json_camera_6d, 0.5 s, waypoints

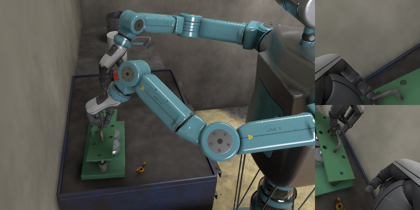R -158 -75 1069, -1 82 57, -77 36 -52, 35, tips 15 12 124, 15 81 125, 6 43 74. L -170 60 927, -2 72 70, 97 -15 18, 0, tips 15 -38 124, 17 -52 125, 6 -45 63. Base. Camera 688, 1 -82 -57
{"right": {"position": [-0.158, -0.075, 1.069], "rotation": [0.633, 0.447, -0.632, -0.774, 0.358, -0.522], "gripper": 0.035, "thumb": [0.015, 0.012, 0.124], "index": [0.015, 0.081, 0.125], "middle": [0.006, 0.043, 0.074]}, "left": {"position": [-0.170, 0.060, 0.927], "rotation": [-0.233, -0.683, 0.692, 0.972, -0.147, 0.183], "gripper": 0.000, "thumb": [0.015, -0.038, 0.124], "index": [0.017, -0.052, 0.125], "middle": [0.006, -0.045, 0.063]}, "base": [0.000, 0.000, 0.000]}

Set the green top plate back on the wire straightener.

{"right": {"position": [-0.157, -0.076, 1.069], "rotation": [0.633, 0.447, -0.632, -0.774, 0.358, -0.522], "gripper": 0.036, "thumb": [0.015, 0.012, 0.124], "index": [0.015, 0.081, 0.125], "middle": [0.006, 0.043, 0.074]}, "left": {"position": [-0.169, 0.064, 0.930], "rotation": [-0.234, -0.683, 0.692, 0.972, -0.147, 0.183], "gripper": 0.000, "thumb": [0.017, -0.050, 0.119], "index": [0.019, -0.042, 0.121], "middle": [0.006, -0.045, 0.063]}, "base": [0.000, 0.000, 0.000]}
